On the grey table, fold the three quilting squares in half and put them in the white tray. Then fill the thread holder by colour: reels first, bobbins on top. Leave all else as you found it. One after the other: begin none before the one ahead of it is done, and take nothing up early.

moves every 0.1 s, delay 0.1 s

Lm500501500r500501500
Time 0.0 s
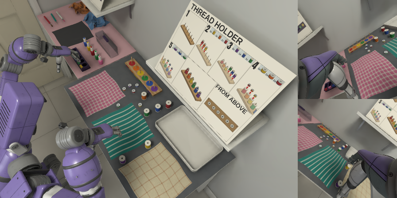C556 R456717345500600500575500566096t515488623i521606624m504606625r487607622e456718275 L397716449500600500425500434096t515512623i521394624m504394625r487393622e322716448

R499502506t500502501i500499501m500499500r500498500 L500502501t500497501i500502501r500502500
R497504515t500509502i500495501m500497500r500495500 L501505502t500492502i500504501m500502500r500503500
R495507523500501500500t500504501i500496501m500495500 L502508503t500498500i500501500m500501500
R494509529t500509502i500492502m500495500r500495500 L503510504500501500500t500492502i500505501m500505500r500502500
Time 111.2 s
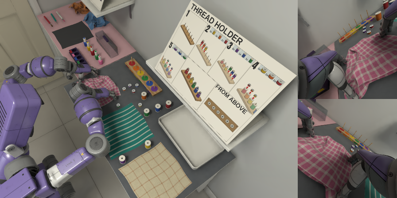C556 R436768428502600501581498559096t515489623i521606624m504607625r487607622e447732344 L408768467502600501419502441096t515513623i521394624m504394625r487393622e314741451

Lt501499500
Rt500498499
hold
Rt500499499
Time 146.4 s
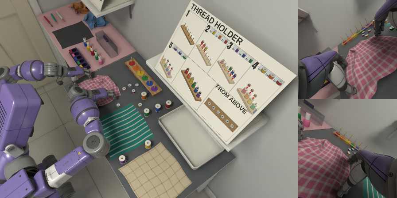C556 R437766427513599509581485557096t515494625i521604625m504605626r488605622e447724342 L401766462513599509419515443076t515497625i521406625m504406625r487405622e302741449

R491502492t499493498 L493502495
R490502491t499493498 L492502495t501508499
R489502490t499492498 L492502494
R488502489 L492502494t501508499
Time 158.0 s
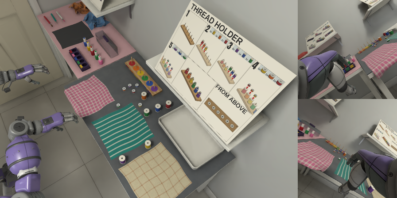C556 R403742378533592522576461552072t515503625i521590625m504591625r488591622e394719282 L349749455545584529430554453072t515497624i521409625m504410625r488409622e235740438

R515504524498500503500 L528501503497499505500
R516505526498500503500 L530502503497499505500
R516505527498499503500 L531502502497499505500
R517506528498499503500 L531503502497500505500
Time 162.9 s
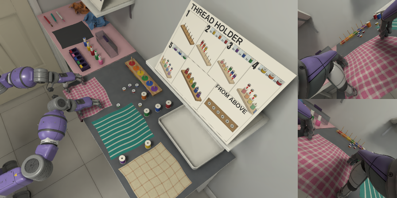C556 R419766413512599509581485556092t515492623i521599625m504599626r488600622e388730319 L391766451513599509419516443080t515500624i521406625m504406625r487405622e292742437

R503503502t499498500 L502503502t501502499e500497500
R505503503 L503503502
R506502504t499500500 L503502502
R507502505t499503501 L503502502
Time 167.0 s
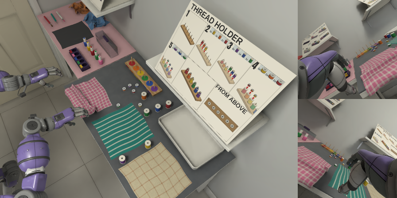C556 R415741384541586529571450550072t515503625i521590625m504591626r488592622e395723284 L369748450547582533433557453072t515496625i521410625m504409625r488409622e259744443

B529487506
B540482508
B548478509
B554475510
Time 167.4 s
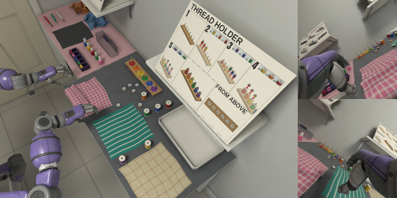C556 R428741390541586529570450551072t515503625i521590625m504591626r488592622e407723289 L380748454546582534434557451072t515496625i521410625m504409625r488409622e269744445

B557473511
B558473512
B557474511
B552476510
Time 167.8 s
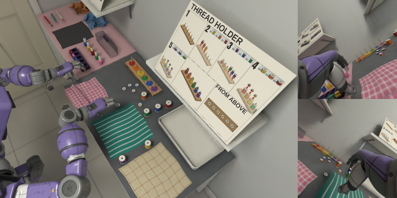C556 R452741400540587531568450553072t515503625i521590625m504591626r488592622e433723298 L402748463545582535436557449072t515496625i521410625m504409625r488409622e290744450

B544480509
B535484507
R499499500 B524489504
B511495502
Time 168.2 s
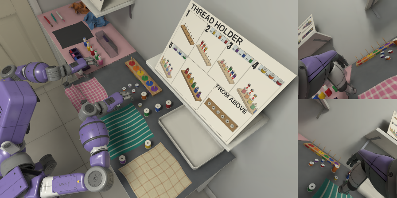C556 R469741408538587532567450555072t515503625i521590625m504591626r488592622e454723306 L418749470544582536437557448072t515496625i521410625m504409625r488409622e307744454

hold
hold
hold
hold
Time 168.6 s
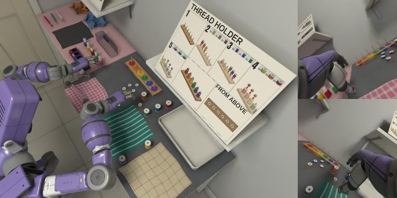C556 R470741409539587532567450555072t515503625i521590625m504591626r488592622e457723308 L418748470544582536437557448072t515496625i521410625m504409625r488409622e310744455

hold
hold
R496502503499500501500t500503500i500497500m500497500r500497500 L500501500499500501500t500498500i500503500m500503500r500503500
R493505507499501502500i500498500m500499500r500494500 L501503501498501502500t500497500i500502500m500501500r500506500
R490508510499501502500t500507500i500495500m500498499 L502504501498501503500t500499500i500502500m500502500r500501500
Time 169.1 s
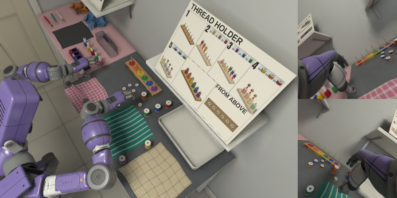C556 R469742410538587531567451555069t515505625i521589625m504589626r488590622e457723308 L419749470543583535436556447069t515495625i521412625m504411625r488411622e310744455

R488509511498501502500t500503500i500495500m500496500r500498500 L502505501498501504500t500496500i500505500m500505500r500505500
R486510513497501503500t500503500i500495500m500495500r500496500 L502505501497501504500
R485511514498501503500t500503500i500495500m500495500r500495500 L502506501496502504500t500496500i500505500m500505500r500505500
R485512514498502503500i500496500m500495500 L502507501496502504500t500496500i500504500m500505500r500504500
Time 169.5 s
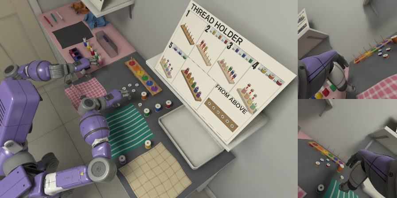C556 R464746415535589528570455555060t515509625i521583625m504585625r488584622e456723315 L419751471539586531432550446061t515492625i521417625m504415625r488416622e311743455

R484512514497502503500t500504500i500495500m500495500r500495500 L503507501497502505500t500496500i500505500m500505500r500505500
R484512515497501503500t500504500i500497500m500496500 L503507502497501505500t500496500m500504500
R484513516497501503500t500504500i500497500m500496500r500496500 L502508502497501505500t500496500i500503500m500504500r500503500
R485513515498502504500t500504500 L502508501496501505500t500496500i500502500
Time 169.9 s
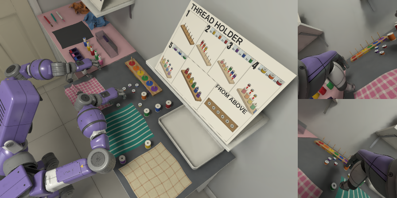C556 R457751421532592524573460555050t515514625i521578625m504579625r488579622e454723325 L420754471534590526428543446051t515487625i521422625m504421625r488421622e314743455

R484513514498502503500i500497500r500498500 L502508501496502504500t500498500i500502500m500501500r500502500
R486513512498501503500t500501500i500498500m500498500 L502508501497502504500t500494499i500505499m500502499
R488512511498501503500t500502500m500499500r500498500 L502508501498501504500t500497500i500502500m500503500r500502500
R490511510498501502500t500507499i500497500m500498500 L502508501498501503500t500496500i500502500m500502500
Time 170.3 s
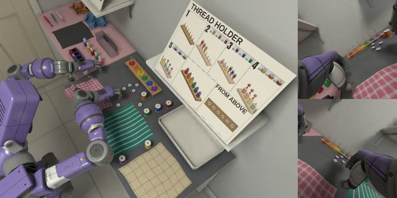C556 R451757426528594520576466555044t515517625i521575625m504576625r488576622e451725333 L421758471528594520424535445042t515482624i521426625m504424625r488424622e316743455

R491511509t500501500i500499500m500499500 L502508501498501502500t500499500i500499500
R493510506499500501500t500505499i500496500m500498500 L501508501
R496509503t500498500i500501500m500499500 L501506500499500501500t500501500
R499507501500500501500 L500506500
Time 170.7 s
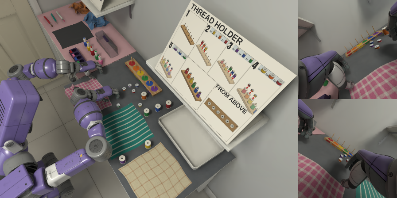C556 R447761429526595518577469555037t515521624i521572625m504574625r488575622e449726339 L421761472526595518422532445040t515480624i521425625m504425625r488425622e317744455

R499507501m500501500 L500506500
R500507500 L500507500
R500507500 L500507500
R500506500 L500507500
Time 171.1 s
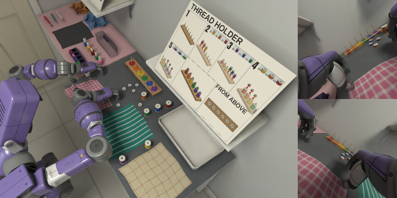C556 R447764429525595518578469555041t515519624i521575625m504575625r488575622e449728339 L421764471526595518422531445041t515481624i521425625m504425625r488425622e317745455

R500506500 L500505500
R500504500 L500504500
R501503500 L500503500
hold
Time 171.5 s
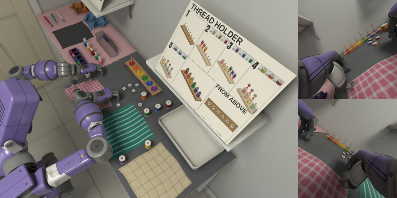C556 R447766429525595518578469555040t515519624i521575625m504575625r488575622e450729339 L421766471526595518422531445040t515480624i521425625m504425625r488425622e316745455

R502503501 L501503501
R503503502t500499501 L502503502
R504503503 L502503503
R506503505 L503503504
R507504506t500502500 L504503505
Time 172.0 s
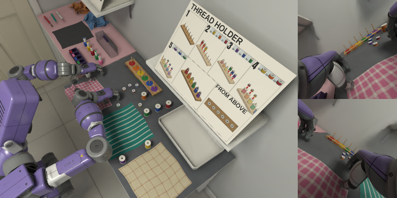C556 R447765430525595518578469555043t515517625i521575625m504575625r488575622e449729339 L422766472526595518422531445041t515481624i521425625m504425625r488425622e317746455

R508505507t501505500 L505503506
R509505508 L505503506t499499500e503498500
R511505509t502507499 L506503507e504497500
R511505509t502508499 L506503507
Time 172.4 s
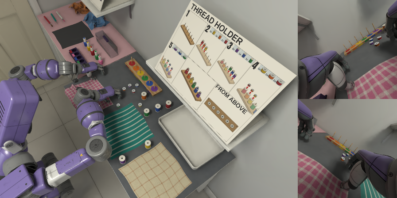C556 R450765432525595518578470555045t514514625i521575625m504575625r488575622e449729340 L423766473526595517422531445042t516482624i521425625m504425625r488425622e318745455

R511505510t502508499 L506503507t499498500
R511504510 L506503507
R510503509t502505500 L506503507t499497500
R509503509 L505503507
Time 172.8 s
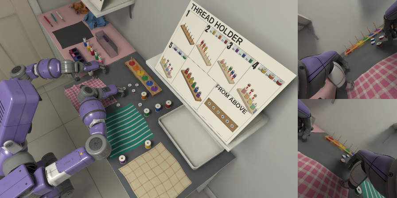C556 R454766436525595518578470555040t515520624i521575625m504575625r488575622e448730342 L425766476526595517422531445042t515482624i521425625m504425625r488425622e320745455

R509503508 L505503507
R508503508 L505503506
R507503507t501502500 L505503505
R506503506t501501500 L504503504
